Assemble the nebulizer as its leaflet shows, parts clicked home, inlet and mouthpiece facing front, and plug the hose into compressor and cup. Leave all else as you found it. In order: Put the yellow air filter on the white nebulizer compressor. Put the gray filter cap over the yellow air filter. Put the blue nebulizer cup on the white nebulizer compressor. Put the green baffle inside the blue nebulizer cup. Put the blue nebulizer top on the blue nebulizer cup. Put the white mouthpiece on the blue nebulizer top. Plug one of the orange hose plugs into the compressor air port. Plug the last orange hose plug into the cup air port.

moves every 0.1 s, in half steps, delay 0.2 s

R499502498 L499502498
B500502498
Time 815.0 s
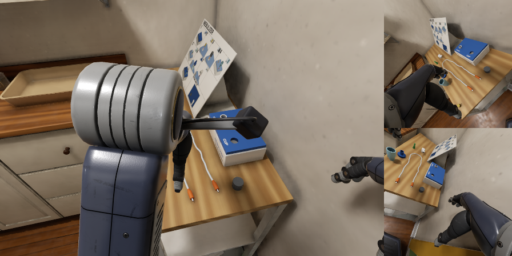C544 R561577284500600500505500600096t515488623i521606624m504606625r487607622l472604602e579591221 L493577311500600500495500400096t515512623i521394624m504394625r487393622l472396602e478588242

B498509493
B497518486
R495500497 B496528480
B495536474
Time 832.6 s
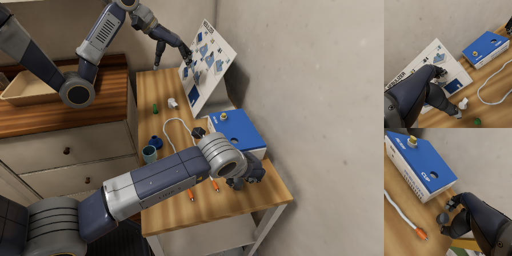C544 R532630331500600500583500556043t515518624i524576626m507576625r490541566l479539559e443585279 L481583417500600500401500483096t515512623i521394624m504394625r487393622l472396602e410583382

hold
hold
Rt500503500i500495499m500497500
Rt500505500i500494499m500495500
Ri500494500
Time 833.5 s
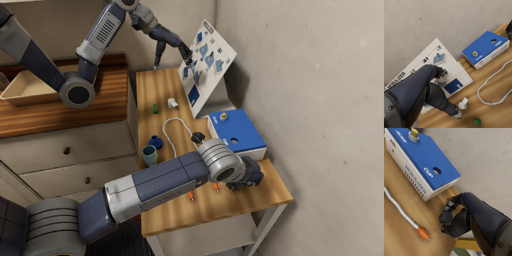C544 R532633331500600500583500557032t515523624i524569625m507570625r490541566l479539560e442585279 L481583417500600500401500483096t515512623i521394624m504394625r487393622l472396602e410583382

Rt500499500i500496500m499500500
Rt500504499i499498499m500498499l500500499
Rt501517496i499493498m500493497r500500498l500500498
Rt503529491i498489496m500487495r500500497l501500497
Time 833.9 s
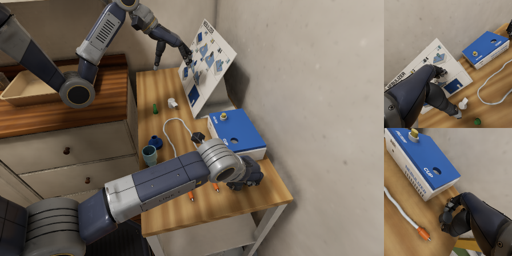C544 R532633331500600500583500557028t515523625i524565625m506567625r490541566l479539560e442585279 L481583417500600500401500483096t515512623i521394624m504394625r487393622l472396602e410583382

Rt503531489i498486496m499486495
Ri498485495m499485494r500500497l501501497
Rm499484494r500500497
Rl501500498
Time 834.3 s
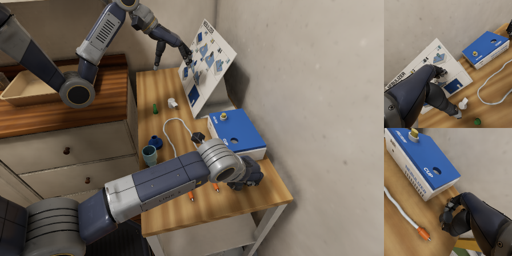C544 R532633331500600500583500557023t515528624i524565625m506567625r490541563l479539557e442585279 L481583417500600500401500483096t515512623i521394624m504394625r487393622l472396602e410583382

Rr500500497l500500498
hold
Rr500501497l500500498
Rl500501498
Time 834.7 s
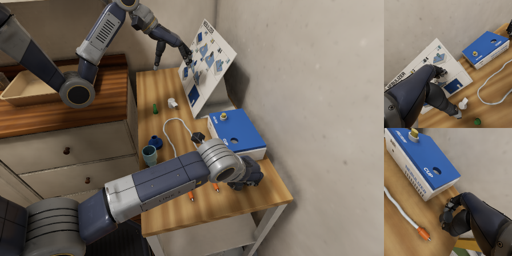C544 R532633331500600500583500557023t515528624i524564625m506566625r490541559l479540554e442585279 L481583417500600500401500483096t515512623i521394624m504394625r487393622l472396602e410583382

hold
R498500501r499501498
hold
Rl500501499
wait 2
R498482501
R497460505
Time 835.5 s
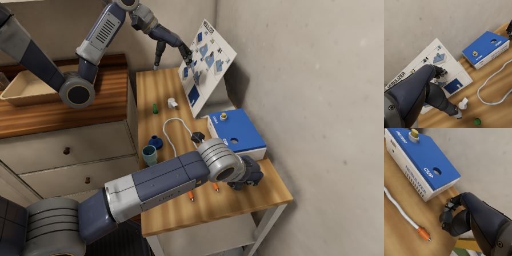C544 R531633332500600500583500557023t515528624i524564625m506566625r490542556l478542551e442585279 L481583417500600500401500483096t515512623i521394624m504394625r487393622l472396602e410583382

R496440520
R495428537
R495414550i498489496m500483492r500501500
R496408558
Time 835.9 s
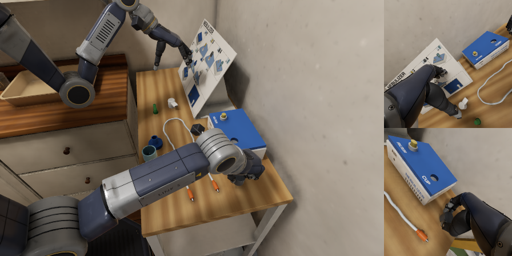C544 R531623335500600500582500557021t516528624i524562624m506567625r490542556l478542551e445584281 L481583417500600500401500483096t515512623i521394624m504394625r487393622l472396602e410583382

R493414569
R491430583501500502500e532466555
R489456596
R488480607
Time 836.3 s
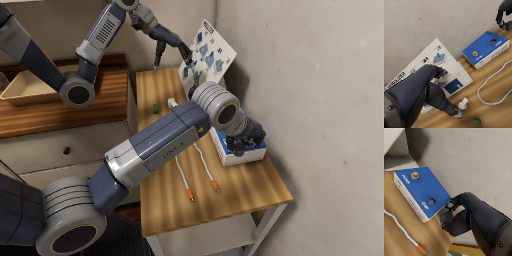C544 R530604349500600500583500556021t516528624i524562624m506567625r490543556l478542551e452578291 L481583417500600500401500483096t515512623i521394624m504394625r487393622l472396602e410583382

R489502611
R489512609
R489520596
R490522581
